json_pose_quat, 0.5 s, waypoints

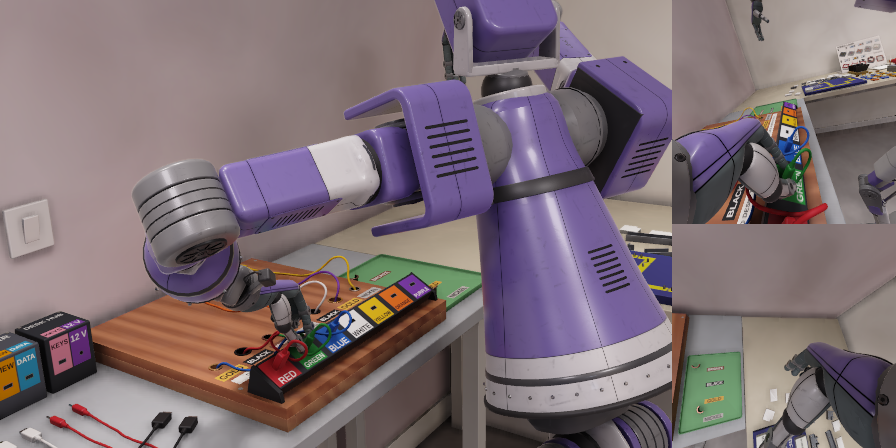R 562 -368 437, -44 18 -88, 83 -29 -47, 96, tips 15 -12 123, 21 106 124, 4 106 125, -13 107 122. L 251 237 99, -19 -34 -92, -60 78 -17, 8, tips 15 -31 125, 15 -63 126, 7 -43 75, -10 -40 66. Base. Camera -771 824 645, 80 -52 -29, -55 -83 -5
{"right": {"position": [0.562, -0.368, 0.437], "rotation": [0.206, -0.793, -0.557, 0.132], "gripper": 0.096, "thumb": [0.015, -0.012, 0.123], "index": [0.021, 0.106, 0.124], "middle": [0.004, 0.106, 0.125], "ring": [-0.013, 0.107, 0.122]}, "left": {"position": [0.251, 0.237, 0.099], "rotation": [0.148, 0.301, -0.932, 0.137], "gripper": 0.008, "thumb": [0.015, -0.031, 0.125], "index": [0.015, -0.063, 0.126], "middle": [0.007, -0.043, 0.075], "ring": [-0.010, -0.040, 0.066]}, "base": [0.000, 0.000, 0.000]}

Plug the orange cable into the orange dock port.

{"left": {"gripper": 0.000, "thumb": [0.016, -0.046, 0.120], "index": [0.017, -0.048, 0.121], "middle": [0.007, -0.043, 0.073], "ring": [-0.010, -0.040, 0.065]}}
